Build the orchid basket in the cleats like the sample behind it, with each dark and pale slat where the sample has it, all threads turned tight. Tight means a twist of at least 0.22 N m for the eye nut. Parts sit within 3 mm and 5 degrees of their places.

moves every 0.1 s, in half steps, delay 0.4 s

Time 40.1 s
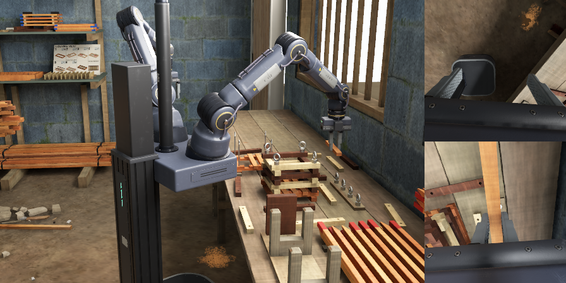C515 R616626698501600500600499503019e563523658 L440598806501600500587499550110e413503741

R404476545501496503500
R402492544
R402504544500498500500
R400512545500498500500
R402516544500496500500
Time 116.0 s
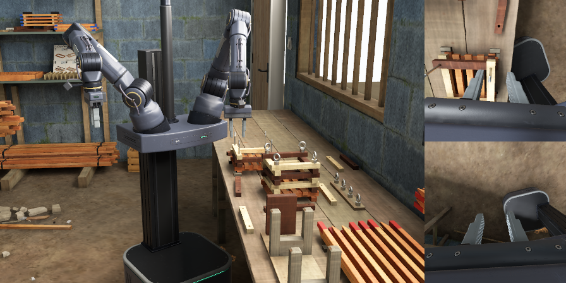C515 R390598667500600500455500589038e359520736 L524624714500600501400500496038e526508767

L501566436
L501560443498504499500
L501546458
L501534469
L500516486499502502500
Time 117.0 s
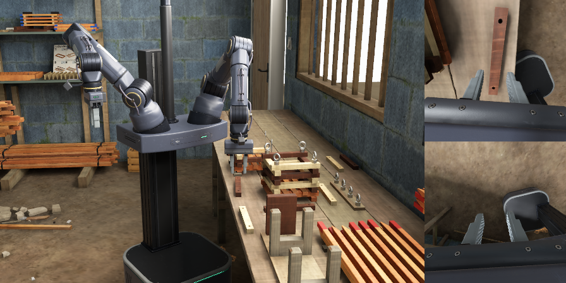C515 R390598667500600500455500589038e359520737 L524651686499600500400499502038e526533738

L499544497
L498548499498500499500
L500542500
L500530500
L501516503
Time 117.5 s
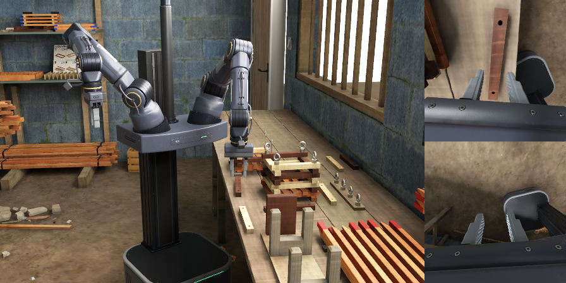C515 R390598667500600500455500589038e359520736 L524657685500600500400500502038e526537735

hold
hold
hold
L499498502500500500462
hold
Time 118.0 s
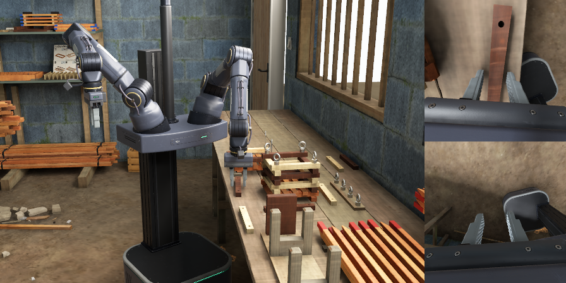C515 R390598667500600500455500589038e359520736 L524664685500600500400500502038e526542732

hold
hold
hold
hold
hold
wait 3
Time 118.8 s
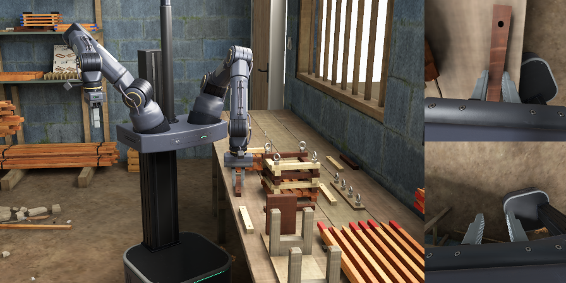C515 R390598667500600500455500589038e359520736 L524664685500600500400500502021e526542732

L502474504
L503448507
L505426515
L511414524500498500500
L514404530
L515402536
L517402540502498501500
L519406544
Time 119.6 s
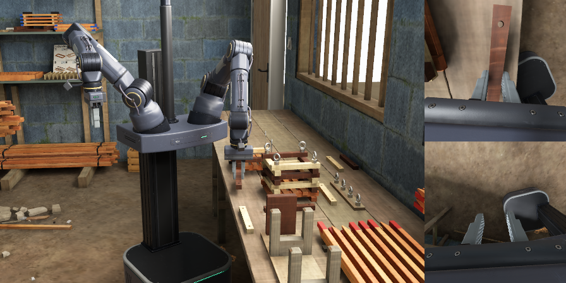C515 R390598667500600500455500589038e359520736 L525652686500600500400500502021e526531739

L525420554500496500500
L530436567500496500500
L539462583500496500500
L545486593500496500500
L544498598500494500500
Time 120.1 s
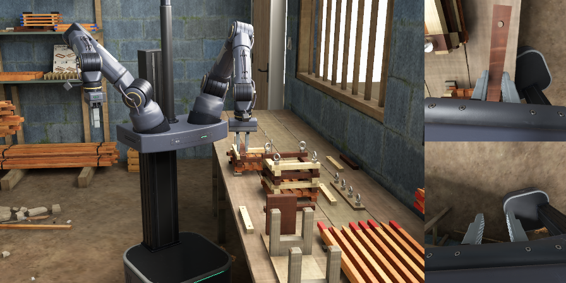C515 R390598667500600500455500589038e359520736 L529626697500600500400500500021e528514758

L544500598503494499500
L543500595503496499500
L545500596500494500500
L541498591
L537498583500496500500
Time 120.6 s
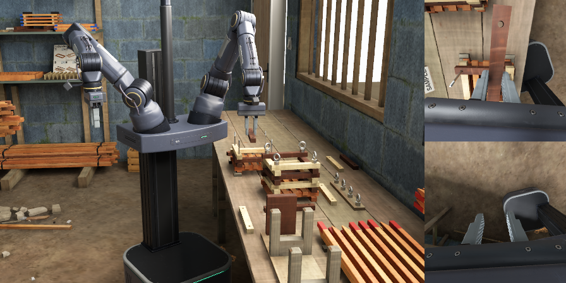C515 R390598667500600500455500589038e359520736 L540619720500600499400500495021e532506779

L528498563
L520500546500496500500
L511500524
hold
hold
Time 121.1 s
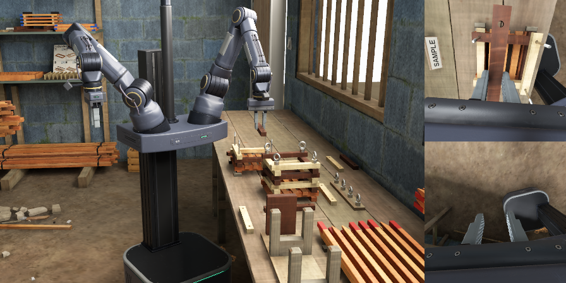C515 R391598667500600500455500589038e359520736 L551619744500600499400500491021e533503795

hold
hold
hold
L512504503
L524508504
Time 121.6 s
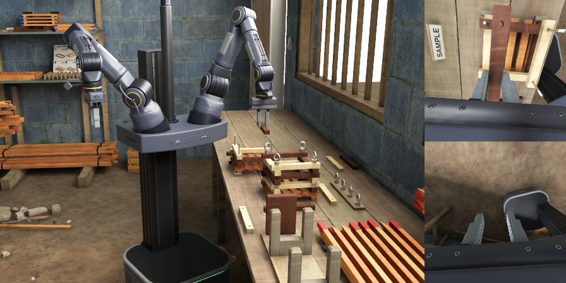C515 R390598667500600500455500589038e359520736 L553619748500600500401500490021e532503797

L528514504
L526518505
L517518504
L508516503
L501512503
L499510502
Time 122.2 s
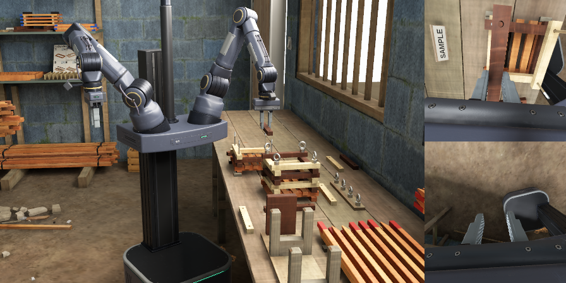C515 R391598667500600500455500589038e359520736 L557622748500600500401500490021e535505795

L499510502
L501512503
L501508503
hold
hold
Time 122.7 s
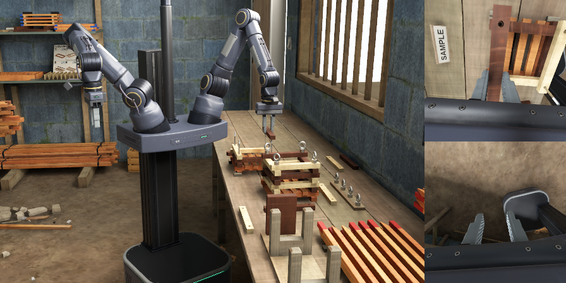C515 R391598667500600500455500589038e359520736 L559626748500600500401500490021e537506792

L499524502
L499550502
L499566502
L499570502
L501558503
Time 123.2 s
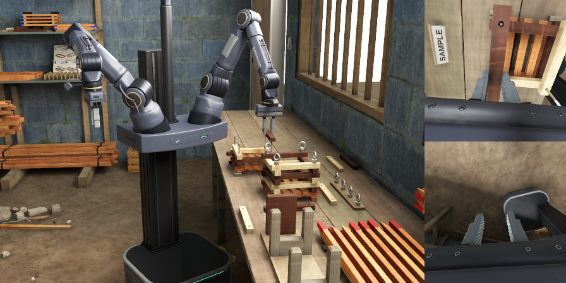C515 R390598667500600500455500589038e359520736 L559628748500600499401500490021e539507789

L501536503500500500517
L501516503
hold
hold
L499500502
